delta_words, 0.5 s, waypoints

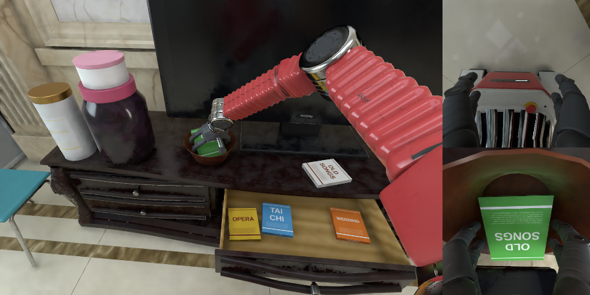R -46 528 688, -21 83 52, -92 0 -38, 119, tips 18 -68 147, 18 67 147, -18 67 147, -18 -68 147. L -91 708 54, 0 100 -1, 76 0 65, 126, tips 18 74 147, 18 -74 147, -18 -74 147, -18 74 147. Head -40 39. Camera 752, 0 63 78, 100 0 0

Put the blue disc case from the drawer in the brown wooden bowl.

R right 22 up 76 near 49 tipaway 0t500500500i500500500m500500500r500500500 L right 0 tipaway 0
